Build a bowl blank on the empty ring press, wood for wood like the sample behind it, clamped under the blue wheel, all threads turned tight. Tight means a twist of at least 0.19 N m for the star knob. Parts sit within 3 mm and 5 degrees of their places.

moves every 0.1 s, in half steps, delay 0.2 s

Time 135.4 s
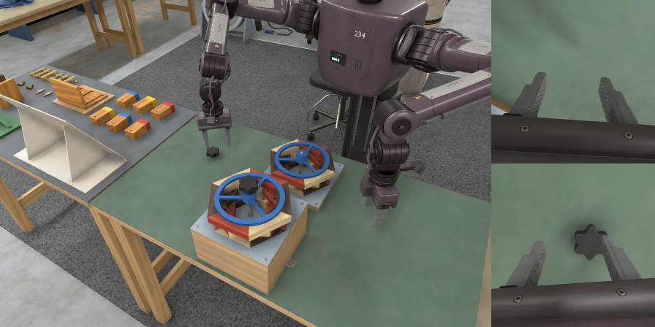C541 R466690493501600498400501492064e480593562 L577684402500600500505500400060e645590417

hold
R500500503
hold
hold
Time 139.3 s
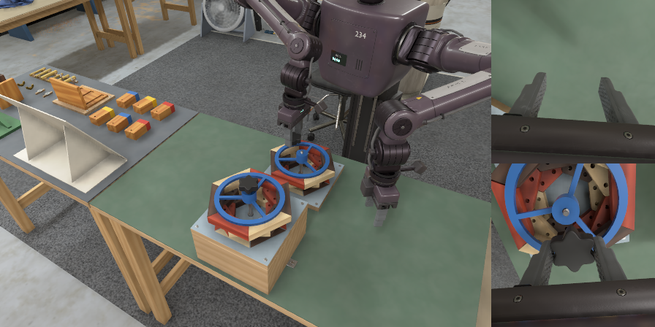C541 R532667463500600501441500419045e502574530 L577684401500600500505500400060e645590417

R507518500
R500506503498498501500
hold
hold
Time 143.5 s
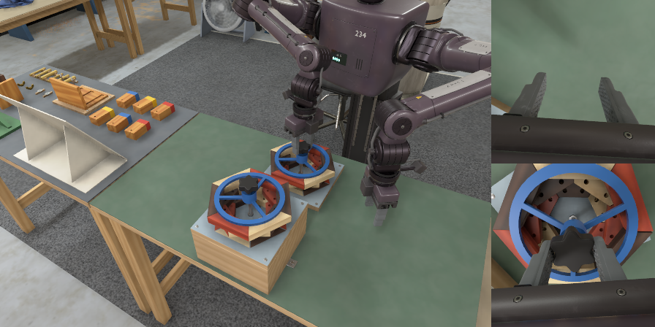C541 R537673461500600500589500546045e503581523 L577683402500600500505500400060e644590417

R497506502500614500500
R497506502500606500500
R497506502500566500500
hold
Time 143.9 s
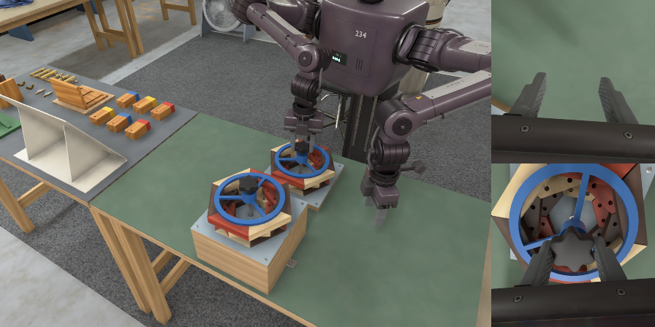C541 R537673461500600500593500464045e502583523 L577684401500600500505500400060e644590417

hold
R497506502500502500500
hold
R497506502500502500516
R498504501
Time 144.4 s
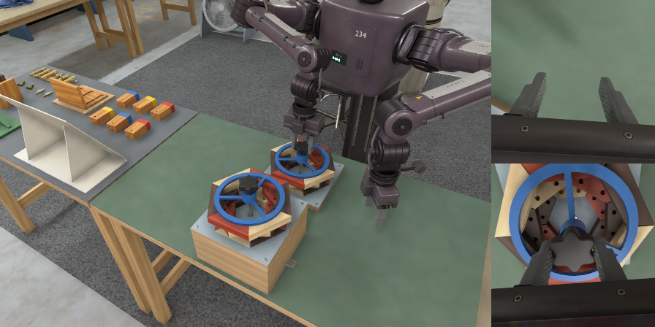C541 R537673461500600500585500447045e501586522 L577684401500600500505500400060e644590417

R498502501500502500500
R498502501500500500500
R500502503500488500500e507488500
R501502504500448500500
R501500504500408500500
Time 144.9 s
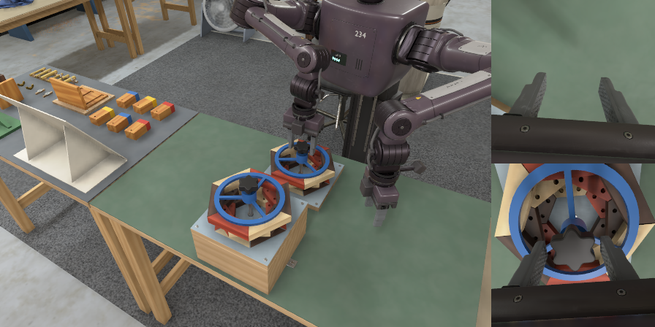C541 R536674460500600500585500447061e501586522 L577684401500600500505500400060e644590417

R502500503500392500500e516468501
R500500503500388500500
R500502503500386500500
R501502502499386498500e521468502
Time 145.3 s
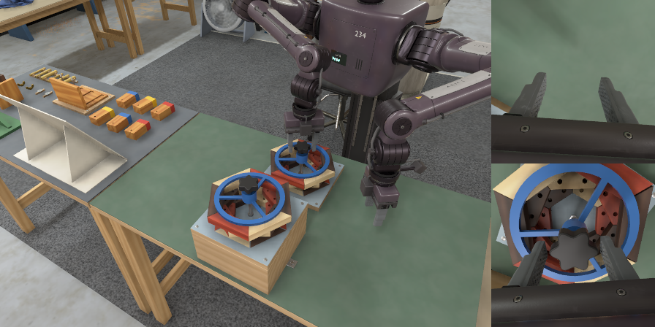C541 R537674461500600500599500513061e503581523 L577683401500600500505500400060e645590417

R501500502499388498500
R501500504500388500500
R501502504500388500500e528468501
R500502503498388501500
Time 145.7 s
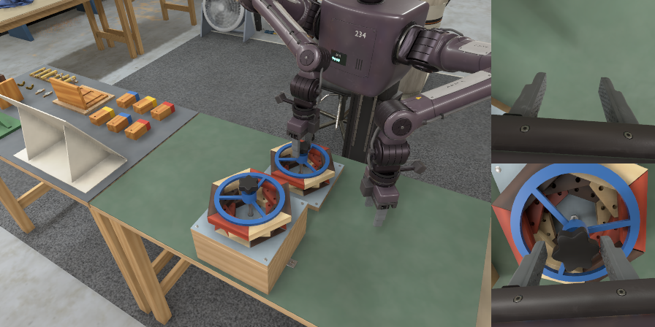C541 R537674460500600500554500584061e507575523 L577684401500600500505500400060e645590417

R500500503498388501500
R501500504500386500500e531468501
R501502504500386500500
R500502503500388500500
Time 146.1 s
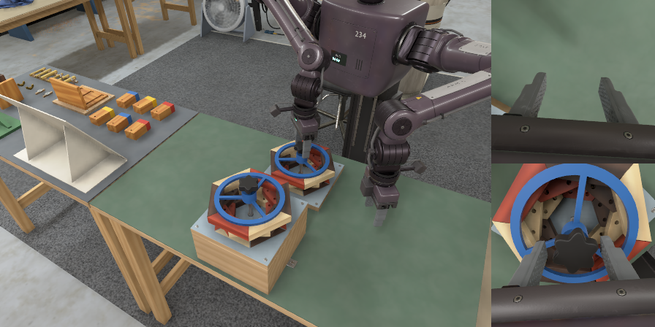C541 R537674460500600500481500598061e512568524 L577684401500600500505500400060e645590417

R500502503499388498500e536474501
R500500503499388498500
R501500504500388500500e517488500
R500502503500388500500e502500499
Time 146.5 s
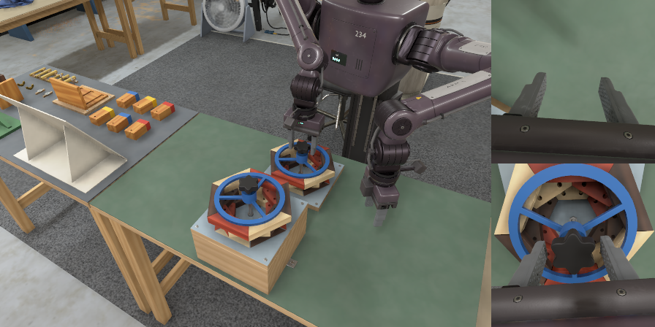C541 R537674461500600500408500539061e520562524 L577684401500600500505500400060e645590417

R498502501499388498500e498502501
R500502503500388500500e498502501
R501500504500386500500e504498499
R502500503500386500500e504496499
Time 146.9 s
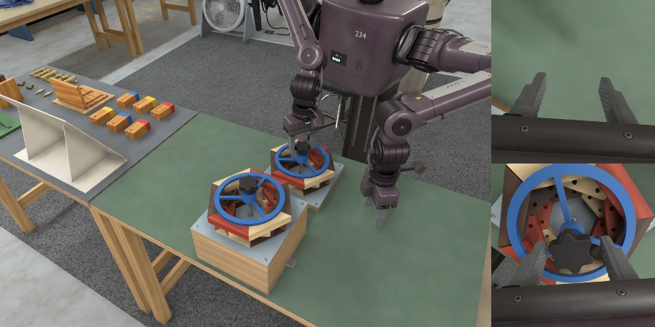C541 R537674460500600500411500455061e522561524 L577684401500600500505500400060e645590417

R501502502500388500500e500500500
R500502503500396500460e494504499
R500500503500432500460
R500500503500472500460
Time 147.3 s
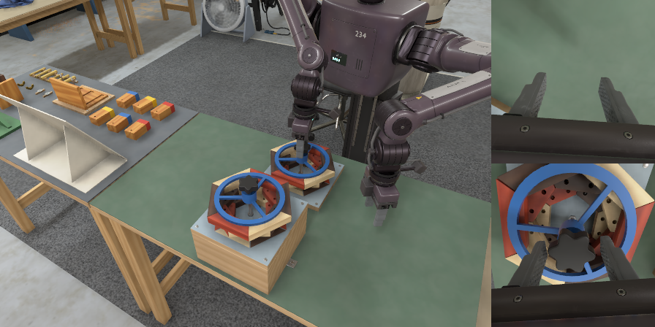C541 R537674461500600500476500403061e522560524 L577684401500600500505500400060e645590417

R500502503500496500460
R500502500497512500460
R500502500499550498490
R500502500500590500490
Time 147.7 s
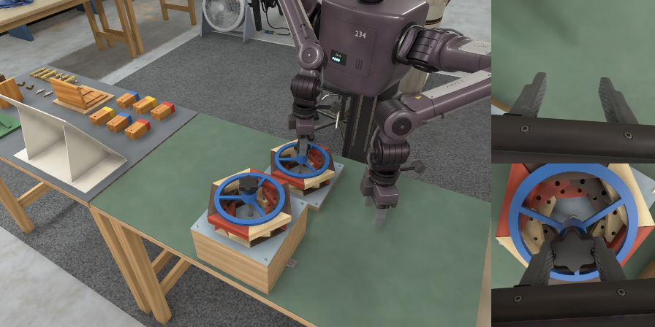C541 R537673461500600501496501400045e522560524 L577683402500600500505500400060e645590417

R500502500498610501490
R500502500498616501500
R500502500498616501500
R499502498498614501500
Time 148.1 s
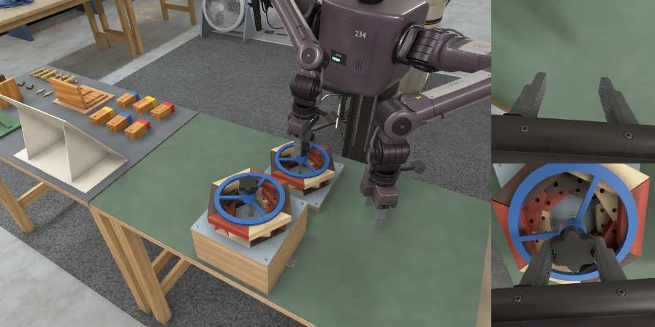C541 R537673461500600501434501424045e516564524 L577684402500600500505500400060e644590417

R499502498498614501500
R499502498498616501500
R499502498498616501500
R499502498501616502500e486526495
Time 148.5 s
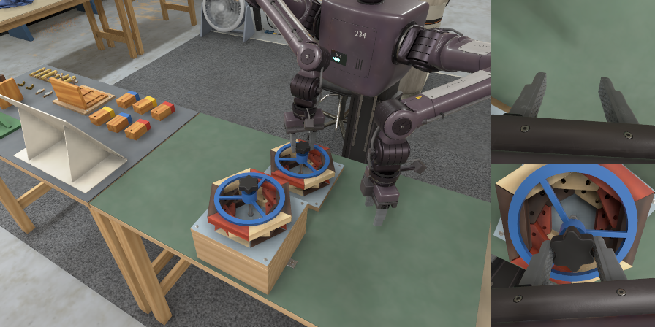C541 R537673461501600500400501501045e509572524 L577684402500600500505500400060e645590417

R499504498501616502500
R499502498500616503500
R497502500500616503500e489522496
R497502500500616503500e500502497
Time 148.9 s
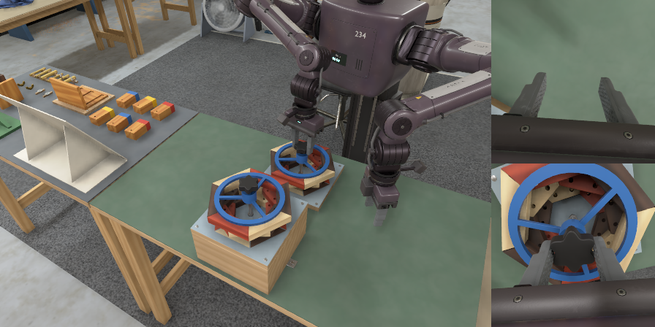C541 R537674461501600500437500578045e504578523 L577684402500600500505500400060e645590417

R497502500501614502500e502500496
R497502500501614502500e505498496
R497502500501616502500e506494498
R497502500501616502500e505498496
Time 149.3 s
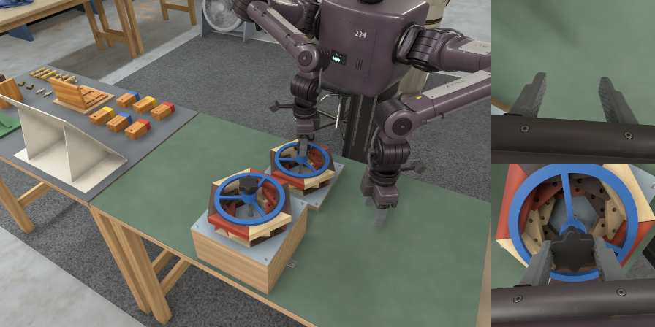C541 R537674461501600500519500598045e502582523 L577683402500600500505500400060e645590417

R497502500501616502500e508494497
R498502501501616502500e505498496
R498502501501614502500e503498498
R498502501500614500500e500502497
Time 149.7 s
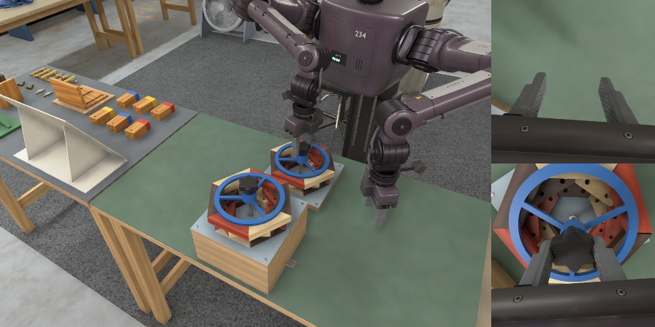C541 R537674461500600500588500548045e503581523 L577684402500600500505500400060e645590417

R498502501500616500500
R498502501500608500500e492520496
R498502501500568500500
hold
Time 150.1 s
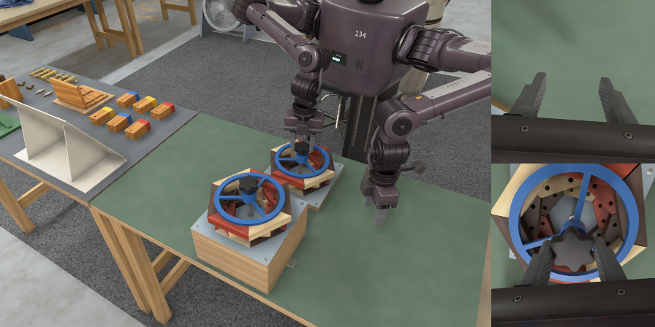C541 R537674461500600500594500465045e502583523 L577684401500600500505500400060e645590417

hold
hold
R498502501500502500516
R498502501500504500500
R498502501500500500500
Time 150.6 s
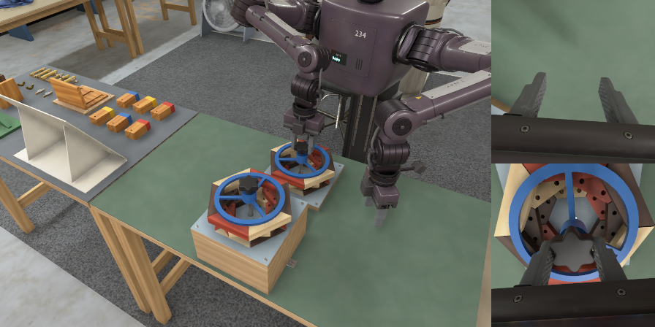C541 R537674461500600500585500448045e501585522 L577684401500600500505500400060e645590417

R500502500500488500500
R500502500500450500500
R500502503502408499500e514474502
R501500504500390500500
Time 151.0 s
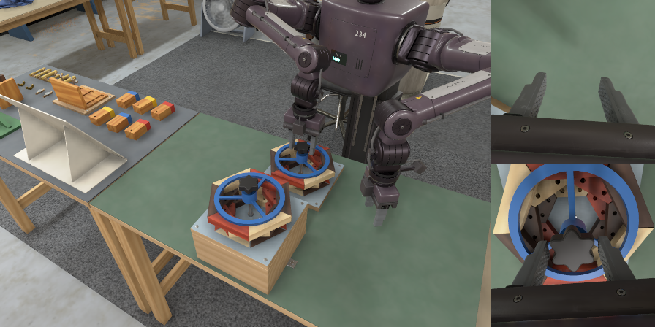C541 R537674460500600500589500455060e501585522 L577684401500600500505500400060e645590417

R501500504500386500500e517468502
R501500504500386500500
R500502503500388500500e521466502
R500502503500388500500
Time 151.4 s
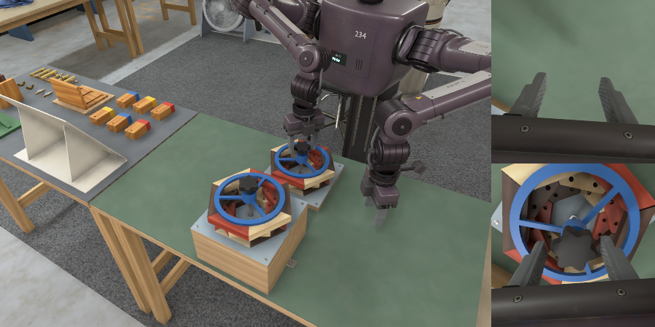C541 R537674460500600500593500536061e504579523 L577683401500600500505500400060e645590417

R500500503500386500500
R500500503499386498500e527468502
R500502503499388498500
R501502504500388500500
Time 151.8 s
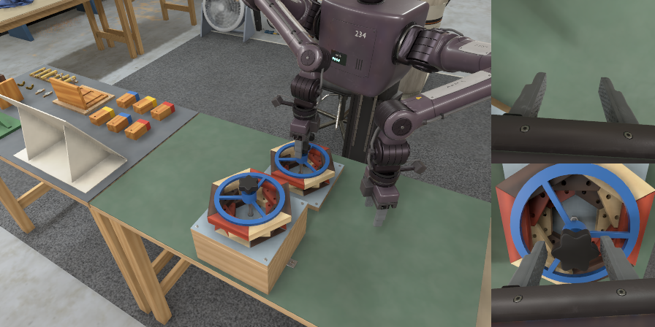C541 R537674460500600500533500594061e508573523 L577684401500600500505500400060e645590417

R502500503500388500500e533470500
R500500503499386498500
R500502503499386498500
R500502503498388501500e538472501
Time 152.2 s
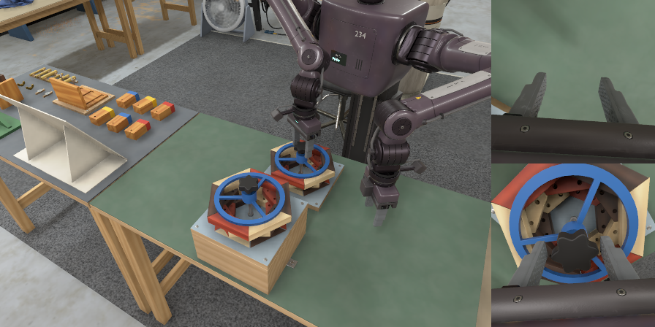C541 R537674460500600501459500591061e515566524 L577684401500600500505500400060e645590417

R500500503498388501500e533478500
R500500503500388500500e513492500
R500502503499388498500e500500500
R500502503499388498500e500500500
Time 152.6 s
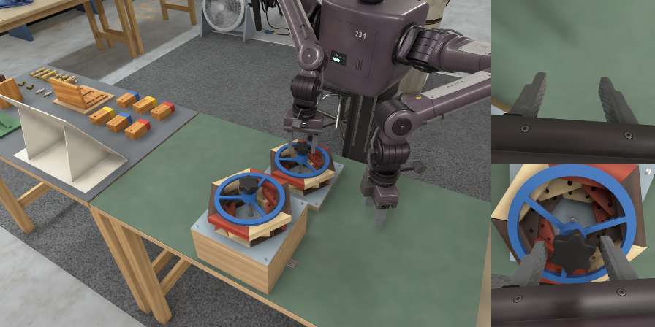C541 R537674460500600500401500516061e522561524 L577684401500600500505500400060e645590417

R501502504500386500500e502500499
R501502504500386500500e499502498
R501502502500388500500e503500498
R500500503500388500500e504498499
